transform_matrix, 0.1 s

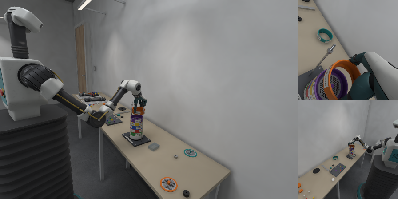R 579 -304 244, 0 -1 -100, 97 24 0, 96, tips 15 -10 124, 24 103 125, 6 102 126, -10 43 56, -22 42 51. Base. Camera -201 -990 609, 77 58 -26, 62 -78 7
matrix: -0.243 0.970 0.005 0.579 0.970 0.243 -0.006 -0.304 -0.007 0.003 -1.000 0.244; gripper: 0.096; thumb: 0.015 -0.010 0.124; index: 0.024 0.103 0.125; middle: 0.006 0.102 0.126; ring: -0.010 0.043 0.056; little: -0.022 0.042 0.051
base: 0.000 0.000 0.000

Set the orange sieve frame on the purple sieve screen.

matrix: -0.260 0.966 -0.003 0.572 0.966 0.260 0.001 -0.302 0.001 -0.002 -1.000 0.231; gripper: 0.083; thumb: 0.016 0.017 0.128; index: 0.023 0.089 0.128; middle: 0.005 0.088 0.126; ring: -0.010 0.044 0.056; little: -0.021 0.042 0.051
